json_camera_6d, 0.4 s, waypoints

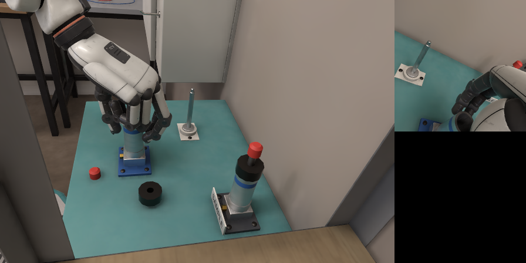R -133 -7 568, -11 79 60, 99 16 -3, 46, tips 21 32 176, 34 100 178, 9 100 178, -14 57 94, -30 55 84. Camera 450, 11 -79 -61
{"arm": {"position": [-0.133, -0.007, 0.568], "rotation": [0.119, -0.589, 0.800, 0.987, 0.160, -0.029], "gripper": 0.046, "thumb": [0.021, 0.032, 0.176], "index": [0.034, 0.100, 0.178], "middle": [0.009, 0.100, 0.178], "ring": [-0.014, 0.057, 0.094], "little": [-0.030, 0.055, 0.084]}}

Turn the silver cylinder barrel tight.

{"arm": {"position": [-0.132, -0.008, 0.567], "rotation": [-0.322, -0.608, 0.726, 0.941, -0.124, 0.314], "gripper": 0.046, "thumb": [0.021, 0.032, 0.176], "index": [0.034, 0.100, 0.178], "middle": [0.009, 0.100, 0.178], "ring": [-0.014, 0.057, 0.094], "little": [-0.030, 0.055, 0.084]}}
